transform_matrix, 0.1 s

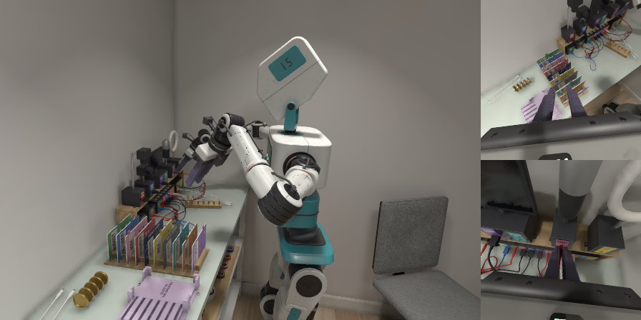R 599 -480 158, 58 -8 -81, -14 -99 0, 8. L 406 213 371, 47 -33 -82, -57 -82 0, 30. Base. Camera 254 1263 767, 0 -96 -29, -100 -2 5
right matrix: 0.805 -0.140 0.577 0.599 -0.115 -0.990 -0.079 -0.480 0.582 -0.003 -0.813 0.158; gripper: 0.008
left matrix: 0.670 -0.572 0.473 0.406 -0.469 -0.820 -0.327 0.213 0.576 -0.003 -0.818 0.371; gripper: 0.030
base: 0.000 0.000 0.000

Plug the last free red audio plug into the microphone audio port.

right matrix: 0.776 -0.135 0.617 0.615 -0.108 -0.991 -0.081 -0.482 0.622 -0.004 -0.783 0.165; gripper: 0.000
left matrix: 0.671 -0.572 0.472 0.408 -0.469 -0.820 -0.327 0.213 0.574 -0.002 -0.819 0.370
base: 0.000 0.000 0.001
